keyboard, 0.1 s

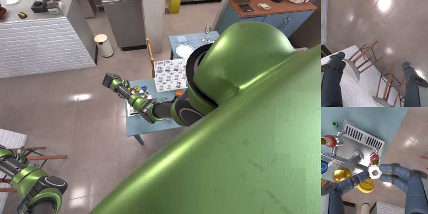R -264 809 518, -3 100 -2, -77 -4 -64, 20, tips 0 -19 129, 12 18 131, -12 18 131. L -780 772 48, -44 88 18, 64 45 -63, 126, tips 0 75 145, 12 -74 147, -12 -74 147. Base. Head -48 63. Camera 1816, 0 89 45, 100 0 0

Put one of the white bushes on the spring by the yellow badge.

R> a1 f2 x15
